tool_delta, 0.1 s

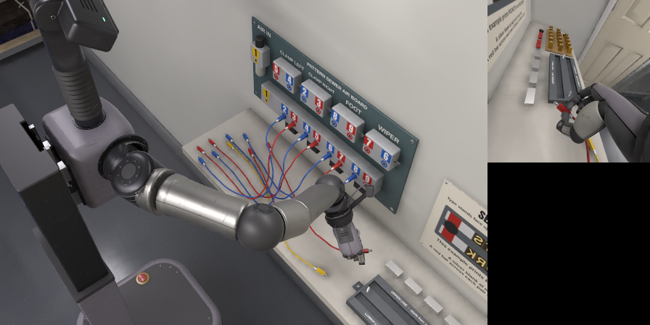R 244 1194 682, 39 91 14, 6 12 -99, 1, tips 15 29 90, 16 47 91, 5 38 52, -8 36 47. Base. Camera 1269, -3 77 63, 100 4 0

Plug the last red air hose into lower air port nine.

R506485464519495491499t501508496i502492496m500500500r500500500 B500500500
